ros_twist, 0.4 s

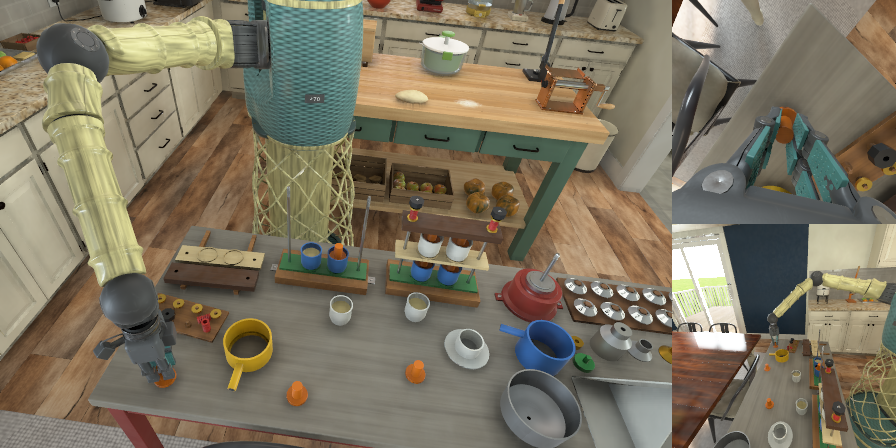R 876 -418 889, 0 0 -100, -100 -6 0, 18. Camera 1343 -193 1674, -73 19 -66, 19 98 7

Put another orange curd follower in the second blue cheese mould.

twist: {linear: {x: -0.032, y: 0.054, z: 0.186}, angular: {x: 0.00, y: 0.00, z: 0.02}}
gripper: {position: 0.013}
